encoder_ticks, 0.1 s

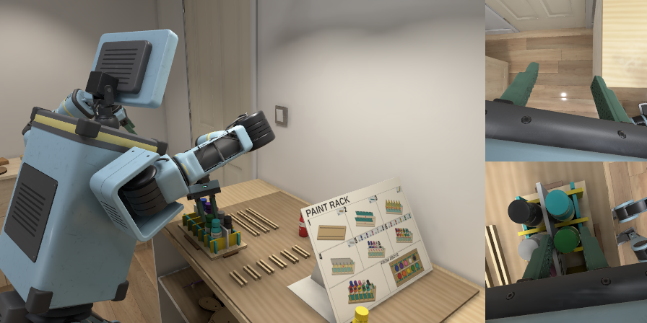R joints 136 20 -118 121 -74 86 17, 352 -148 115, -11 -40 -91, -96 27 1, 37. L joints 114 86 -52 130 -90 93 13, 414 396 339, 57 0 -82, -41 -86 -29, 70. Torso joints 425. Base. Camera -354 -932 651, 71 63 -30, 66 -75 -1
3597,2277,700,3421,1208,3023,2238,37,3343,3030,1457,3529,1020,3108,2193,70,425,0,0,2048

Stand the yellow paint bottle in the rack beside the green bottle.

3620,2287,720,3427,1234,3043,2230,37,3343,3030,1457,3529,1020,3108,2194,70,425,0,0,2048
